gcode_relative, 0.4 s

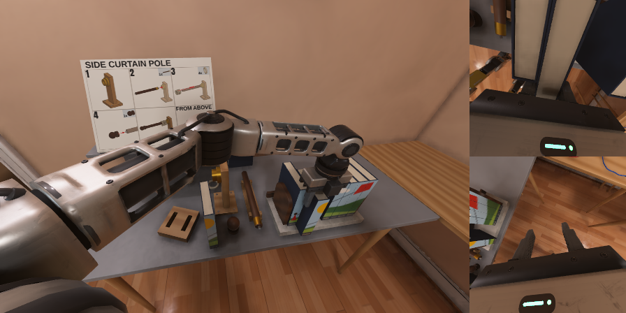R 343 -398 1104, 47 -17 -87, -34 -94 0, 54. L 501 -51 954, 0 0 -100, 56 -83 0, 35. Base. Head 24 37. Camera 119 36 1357, 73 33 -60, 41 -91 0

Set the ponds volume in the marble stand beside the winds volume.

T2 G91 G1 X0.1 Y0.2 Z-1.6 A-0.5 B0.3 C0.0 S46.9
